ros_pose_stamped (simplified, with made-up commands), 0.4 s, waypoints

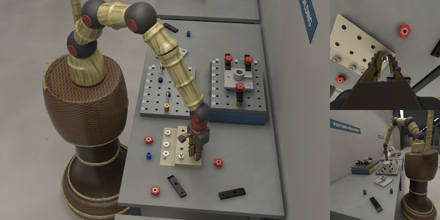R 549 -303 59, 0 1 -100, 61 -80 -1, 20. Base. Camera 494 -1280 1427, -5 67 -74, 100 8 0
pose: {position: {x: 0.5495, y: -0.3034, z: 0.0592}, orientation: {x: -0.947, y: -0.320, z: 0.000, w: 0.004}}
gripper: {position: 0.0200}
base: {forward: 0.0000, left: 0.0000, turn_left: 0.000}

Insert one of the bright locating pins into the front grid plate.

pose: {position: {x: 0.5382, y: -0.2631, z: 0.0897}, orientation: {x: -0.954, y: -0.301, z: -0.001, w: 0.004}}
gripper: {position: 0.0113}
base: {forward: 0.0001, left: -0.0002, turn_left: 0.000}
